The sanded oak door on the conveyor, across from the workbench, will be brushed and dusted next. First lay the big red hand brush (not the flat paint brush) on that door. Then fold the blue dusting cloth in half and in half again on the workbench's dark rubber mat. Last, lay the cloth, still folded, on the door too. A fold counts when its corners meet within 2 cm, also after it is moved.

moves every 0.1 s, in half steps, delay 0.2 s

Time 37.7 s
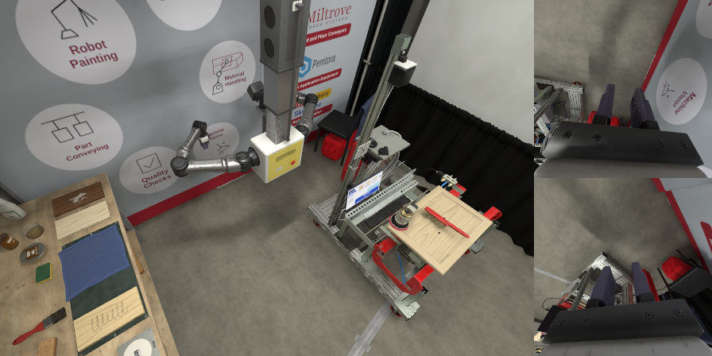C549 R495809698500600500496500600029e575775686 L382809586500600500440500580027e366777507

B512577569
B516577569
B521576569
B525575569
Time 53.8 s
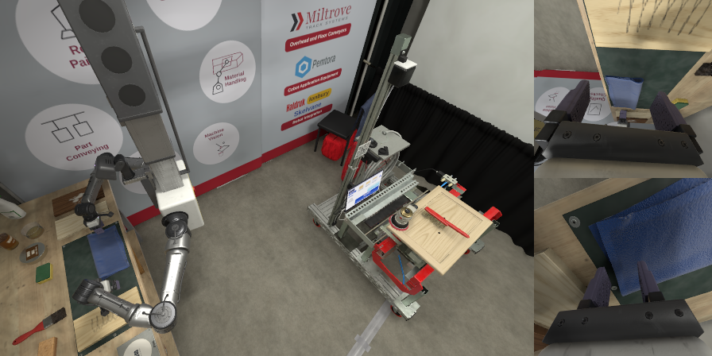C549 R248843441507599486547484413044e249787528 L313808344486594531409500458094e397780310

R499504498499490498500
hold
R500500500
hold
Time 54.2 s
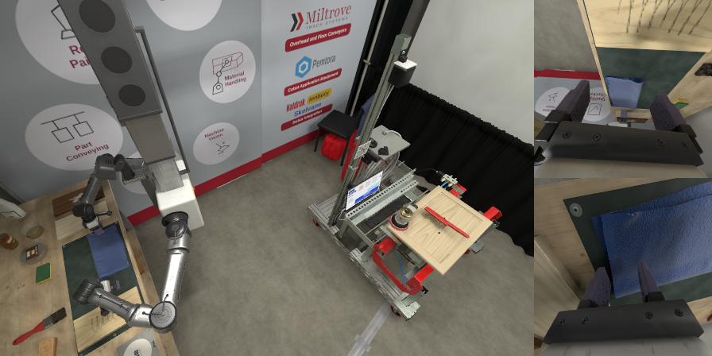C549 R248844440510598486558483420044e249789527 L313809344486594531409500458094e397780310

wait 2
R501520497
R501540497499498498500
R501544497
R501532497
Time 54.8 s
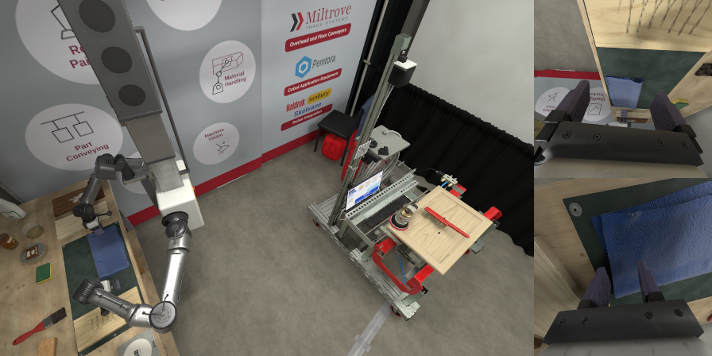C549 R247845440510598486557483420044e249789527 L313809344486594531409500458094e397780310

R500516500
R500510500
hold
hold
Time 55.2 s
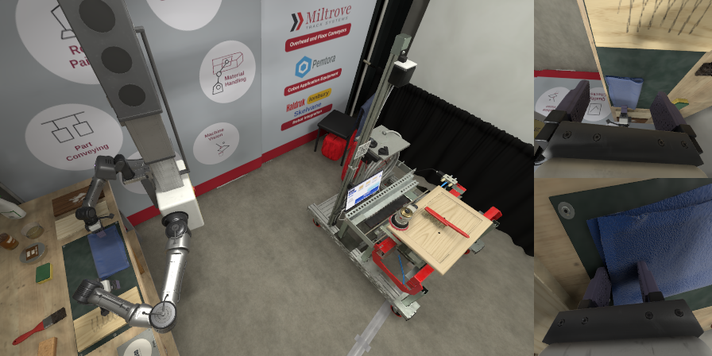C549 R248851439511598485558482421043e249793526 L313809344486594531409500458094e397780310

R503506497499500498492
R506504493497502497490
R508504490493502494490
R510504489490500493500
R510502489490500492490
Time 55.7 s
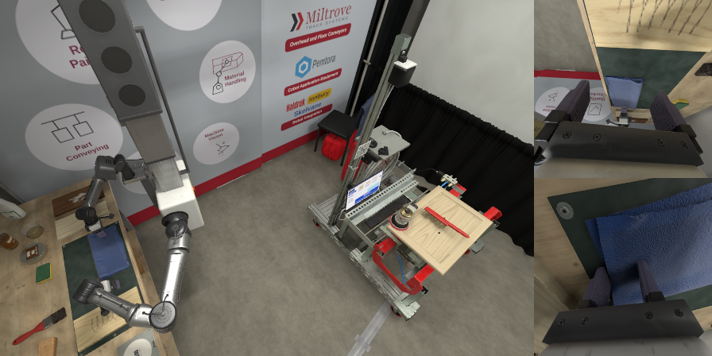C549 R248851439511598485557482420043e249793526 L313809344486594531409500458094e397781310

R510502489486500489490
R510502489483498486466
R508502490477498484500
R507504492483500488500
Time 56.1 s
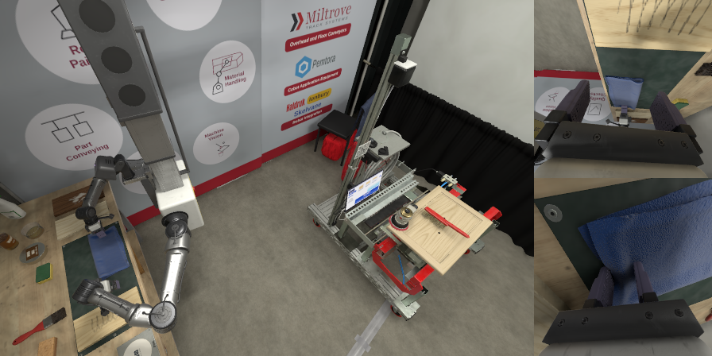C549 R249851437516596478556473422034e250795528 L313809344486594531409500458094e397780310

R506500495e500496504
R509482491506500504500e493478484
R512460483516500510500
R521438473523500516500
